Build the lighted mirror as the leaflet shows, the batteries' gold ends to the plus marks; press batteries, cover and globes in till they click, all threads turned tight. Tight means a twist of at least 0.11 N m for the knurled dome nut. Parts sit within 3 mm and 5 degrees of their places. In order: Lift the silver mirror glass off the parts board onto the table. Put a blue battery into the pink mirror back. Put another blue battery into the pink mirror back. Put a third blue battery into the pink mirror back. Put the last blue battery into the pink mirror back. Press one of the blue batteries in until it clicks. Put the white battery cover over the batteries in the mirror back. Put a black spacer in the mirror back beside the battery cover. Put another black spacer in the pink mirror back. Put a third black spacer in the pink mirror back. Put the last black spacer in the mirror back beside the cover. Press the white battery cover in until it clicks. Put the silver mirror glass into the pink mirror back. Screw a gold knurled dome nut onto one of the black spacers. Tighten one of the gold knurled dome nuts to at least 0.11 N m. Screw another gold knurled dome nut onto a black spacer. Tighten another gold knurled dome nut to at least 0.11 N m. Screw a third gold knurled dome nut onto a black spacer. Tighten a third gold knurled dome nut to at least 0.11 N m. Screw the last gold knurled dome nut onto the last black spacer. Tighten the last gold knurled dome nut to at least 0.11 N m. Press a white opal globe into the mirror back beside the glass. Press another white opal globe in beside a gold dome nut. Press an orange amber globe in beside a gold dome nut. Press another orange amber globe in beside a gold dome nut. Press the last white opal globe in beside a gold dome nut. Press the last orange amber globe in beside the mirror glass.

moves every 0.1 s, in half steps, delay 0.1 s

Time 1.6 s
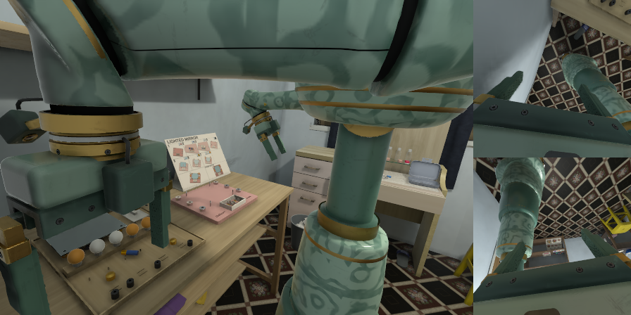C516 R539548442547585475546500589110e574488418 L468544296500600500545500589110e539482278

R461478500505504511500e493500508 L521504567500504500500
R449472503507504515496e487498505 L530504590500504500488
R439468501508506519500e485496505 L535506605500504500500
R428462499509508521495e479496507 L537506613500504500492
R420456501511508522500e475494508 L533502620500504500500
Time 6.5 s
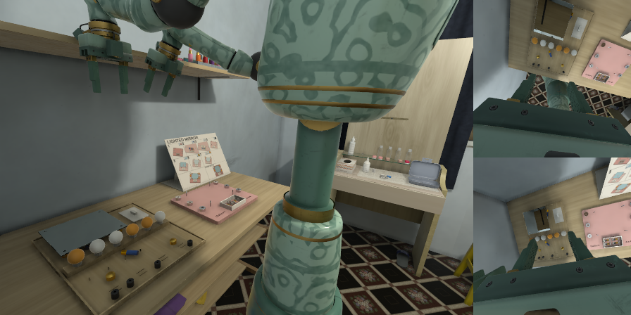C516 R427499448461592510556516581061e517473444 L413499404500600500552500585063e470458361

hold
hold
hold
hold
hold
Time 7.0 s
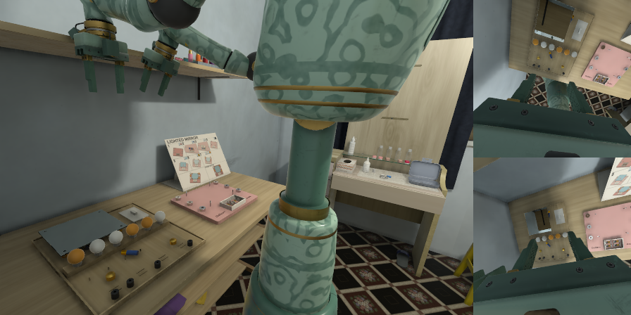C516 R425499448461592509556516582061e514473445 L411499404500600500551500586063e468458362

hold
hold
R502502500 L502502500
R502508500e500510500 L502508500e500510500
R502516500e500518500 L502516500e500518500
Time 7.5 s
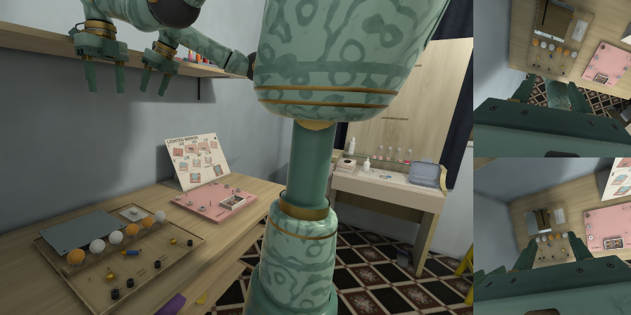C516 R425499448461592509556516582061e514473445 L411499404500600500551500586063e468459362

R500522500e500526500 L500524500e500526500
R500530500e500532500 L500530500e500532500
R500538500e500538500 L500536498e500538500
R502542500e500542500 L500542500e500542500
R502546500e500544502 L502548500e500544498
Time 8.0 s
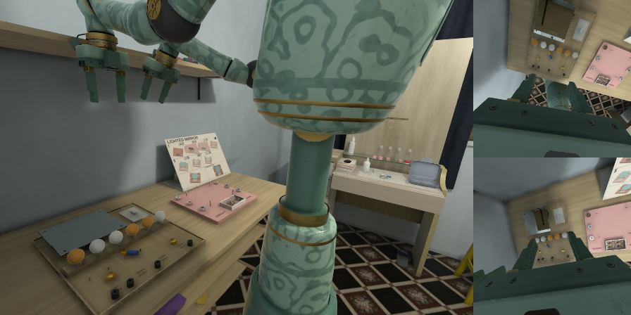C516 R425506448461592509556516582061e514481445 L411507404500600500551500586063e468466362

R500552500e502544502 L502552500e500546498
R500548500e502544502 L500548500e500544498
R502542500e500544500 L500542500e500542500
R502540500e500544500 L502540500e500544500
R502540498e500542498 L502538500e500544502
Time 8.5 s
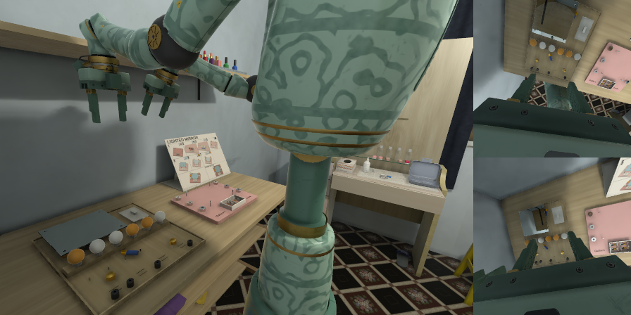C516 R425519448461592509556516582061e514492446 L411520404500600500551500586063e468478361

R500542500e500542500 L502540500e500542500
R500544500e500542500 L500544500e500542500
R500542500e500542500 L500542500e500544500
R502542500e500544500 L500542500e500544500
R502540500e500544500 L502540500e500544500
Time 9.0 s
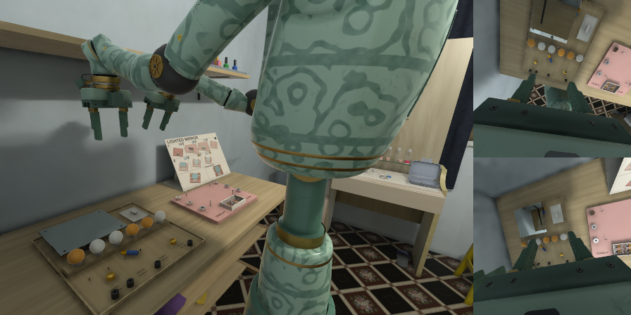C516 R425530448461592509556515582061e514504446 L411531404500600500551500586063e468489361

R502540500e500544500 L502540500e500544502
R500540500e498542500 L500542500e500544502
R500540500e498542500 L500542500e500544500
R500540500e500542500 L502540500e500544500
R502538500e500542498 L502538500e500544500
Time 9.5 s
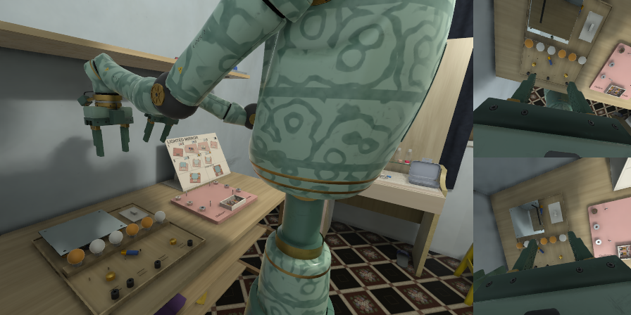C516 R425542448461592509556515582061e514515446 L411542404500600500551500586063e468501361

R502540500e500542498 L502540500e500544502
R502542498e500542500 L500542498e500544500
R500544498e498544500 L500542500e500544500
R500540500e498544500 L500540500e498544502
R500542500e498544500 L502542500e500546502
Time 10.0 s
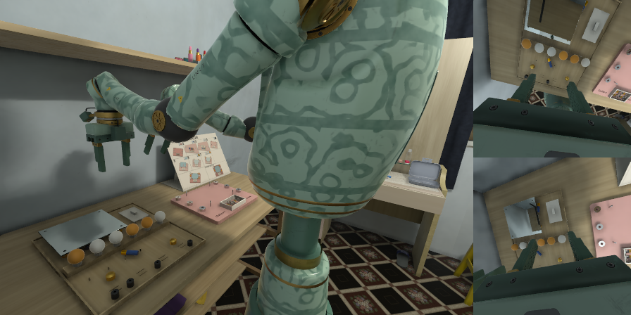C516 R425553448461592509556515582061e514527446 L411553404500600500551500586063e468513362

R502540500e498544500 L502540500e500544502
R502540500e498544500 L502540500e500544502
R502538500e498544498 L500538500e498544502
R500540500e498544498 L500540500e498546502
R500540500e498544498 L500540500e501546504
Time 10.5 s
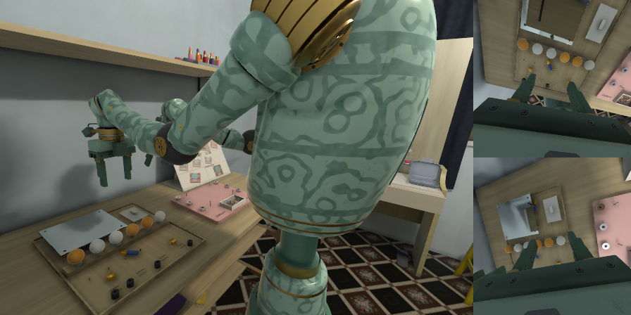C516 R425564448461592509556516582061e514538446 L411564404500600500551500586063e468525362

R500540500e498544500 L502540500e501546504
R502540500e498544500 L502540500e500546502
R502542500e498544500 L502542500e498546502
R500540500e498544498 L500540500e499544504
R500538500e498544498 L500538500e499546504
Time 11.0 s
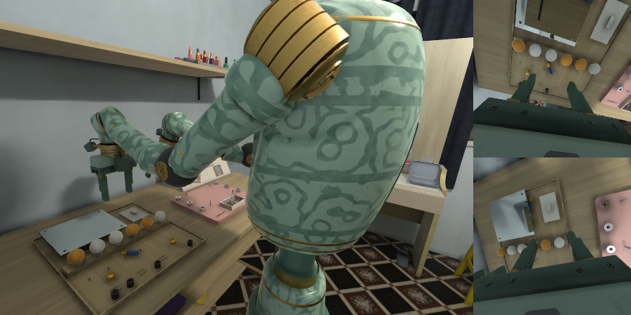C516 R425574448461592509556515582061e514550445 L411574404500600500551500586063e468537363

R502538500e498546498 L500538500e501548504
R502538500e498546498 L502538500e501548506
R500536500e496544499 L502536500e502546508
R500528500e493542497 L500530500e502544510
R500522500e495534495 L500522498e500534510
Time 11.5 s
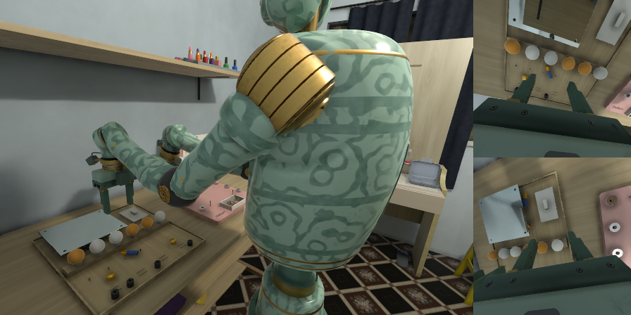C516 R425585448461592509556515582061e513562445 L411586404500600500551500586063e469550364

R500514500e497522497 L500512500e501522506
Re498508500
hold
R502500500
hold
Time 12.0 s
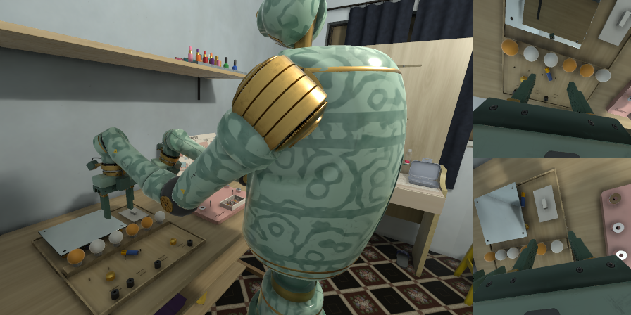C516 R425588448461592509555516582061e512567445 L411589404500600500551500586063e469555366

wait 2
R502498500
Re495510495 L502498500e502510508
Re490520492 Le504520518
Re488526490 L500500500e505524523
R498500500e488522490 L500500500e505518521
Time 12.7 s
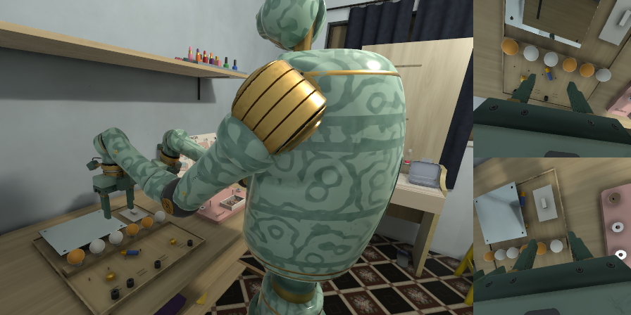C516 R425588448461592509556515582061e511570444 L411589404500600500551500586063e469557367

Re492514492 Le503512516
hold
hold
hold
L500502500
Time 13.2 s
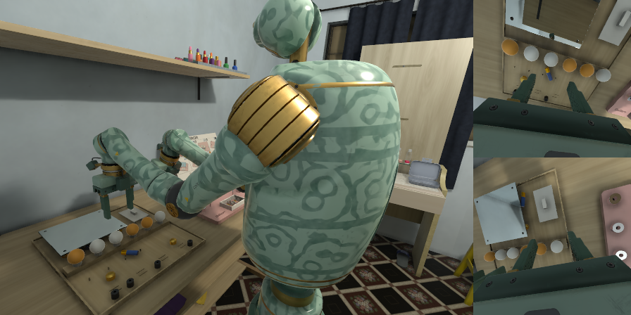C516 R425588448461592509555516582061e510573442 L411589404500600500551500586063e470559370

hold
R500500498 L496500499
R489504496 L480502494505500505500
R478508495 L459506489512502508500
R466512493 L437510483517502513500
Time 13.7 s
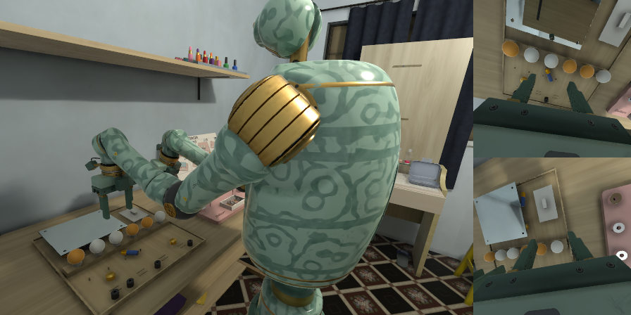C516 R424589448461592509556516582061e509572442 L409589404499600501551500586063e469560368

R457514491 L424512482521502514500
R455514491 L420512481524502515500
R457514491 L418510479524502517500
R465512491 L418508479524502517500
R474508493 L422508480522502516500
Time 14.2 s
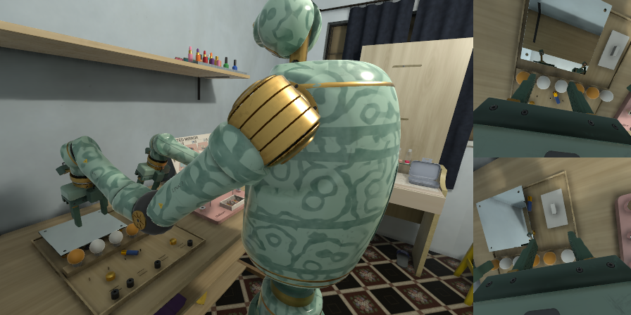C516 R413593446461592509556515582061e502567445 L390592399487597519553491584063e457559353

R487502495 L435506482518502515500
L450504486515502511500
L474502493510500506500
hold
L500498502500500502500
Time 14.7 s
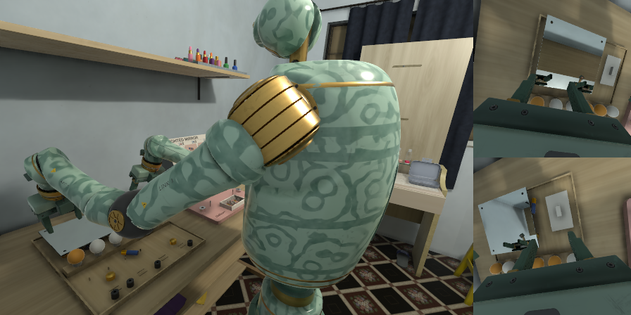C516 R409594445461592509556515582061e500565445 L375594395479592533556484581063e452556346

hold
hold
R500498500 L502498500
Re497510503 Le498512498
Re494520499 Le496522501
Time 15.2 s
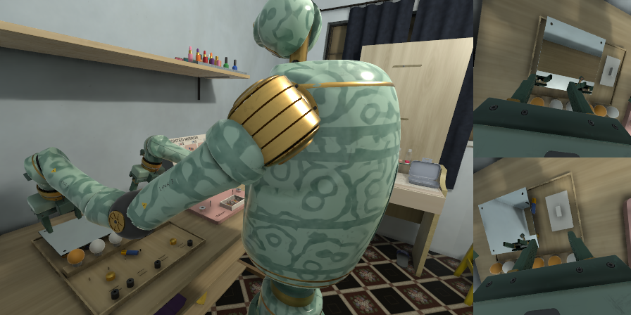C516 R409594445461592509556516582061e500565445 L375594395478592533556484581063e452556346

R500498500e491528496 L500498500e495530503
R500494500e490528492 Le493530506
Re488532490 Le491534506
Re485534487 Le490538508
Re482536485 L500498500e490540510
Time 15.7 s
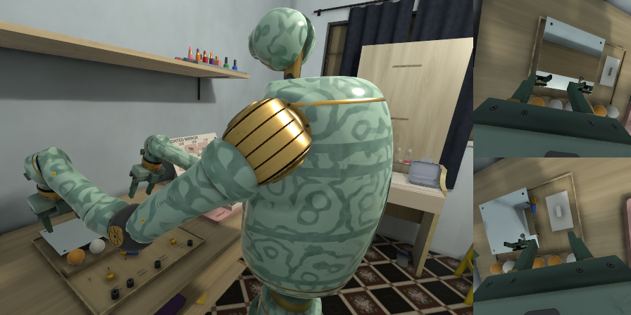C516 R410593445461592509555516582061e497572444 L375594395478592533556484581063e450564346

Re482536483 Le488540511
Re480536482 Le486540511
Re479534480 Le487538513
Re479532480 Le487536515
Re482526482 L500498502e489530515
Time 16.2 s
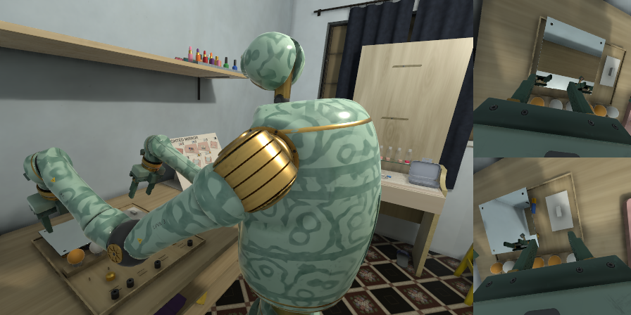C516 R410594445461592509555516582061e493581439 L375594395478592533556484581063e447575349

R500500500e484522483 Le489526515
Re486520485 L502500500e490522512
Re489516486 L500502500e492520510
R500500500 Le495512507
hold
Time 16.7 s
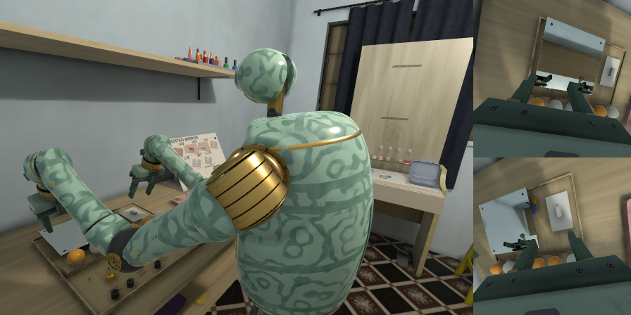C516 R409594445461592509555516582061e488587435 L375594396478592533556484581063e445582353

R502500500
hold
hold
hold
hold
R502504500e500510516 L502504500
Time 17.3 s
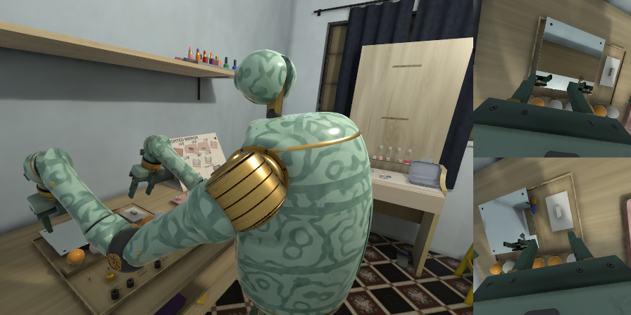C516 R409594445461592509556516582061e488588434 L375594396478592533556484581063e444582353

R500516500e496522546 L502516500e498520500
R498528502e493534563 L500528500e496532501
R498532502e491538545 L498532500e495538503
R502530500e493538516 L500530500e493538504
R502518498e495528497 L502518500e494530501
